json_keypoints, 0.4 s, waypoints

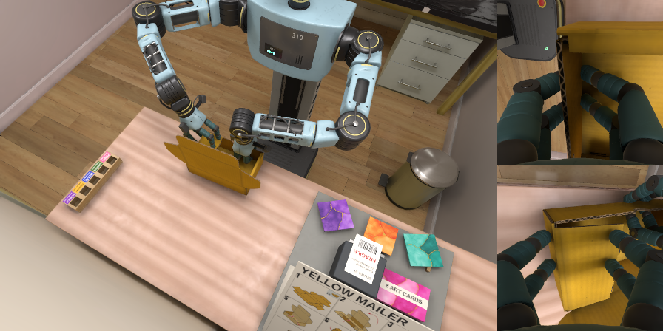R 465 -123 80, -2 38 -92, -5 92 38, 59, tips 19 -38 131, 19 38 131, -19 37 131, -19 -37 131. L 423 10 17, -12 -1 -99, 99 5 -12, 0, tips 19 5 130, 19 -7 130, -19 -6 131, -19 6 130. Base. Camera 888 258 911, -42 -22 -88, -46 89 0
{"right": {"points": [467.5, -169.1, 190.5, 466.8, -160.0, 64.4, 462.7, -86.8, 94.7], "thumb": [18.9, -37.6, 131.4], "index": [18.6, 38.0, 131.1], "middle": [-18.6, 37.2, 131.0], "ring": [-18.6, -37.3, 131.2]}, "left": {"points": [437.4, 10.8, 136.4, 433.3, 10.2, 16.1, 413.5, 9.3, 18.4], "thumb": [18.6, 5.5, 129.7], "index": [18.6, -6.8, 130.2], "middle": [-18.6, -6.3, 130.7], "ring": [-18.6, 5.8, 129.8]}, "base": [0.0, 0.0, 0.000]}

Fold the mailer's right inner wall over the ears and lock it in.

{"right": {"points": [467.0, -135.5, 181.1, 467.5, -152.2, 58.8, 464.5, -94.4, 64.7], "thumb": [18.9, -27.5, 129.9], "index": [18.6, 24.9, 129.8], "middle": [-18.6, 23.3, 129.2], "ring": [-18.6, -23.5, 129.3]}, "left": {"points": [437.5, 9.5, 131.8, 432.8, 9.4, 11.5, 413.0, 8.5, 13.9], "thumb": [18.3, -16.2, 117.0], "index": [18.6, 28.1, 102.8], "middle": [-18.6, 29.4, 101.9], "ring": [-18.6, -27.2, 104.8]}, "base": [0.0, 0.1, 0.000]}
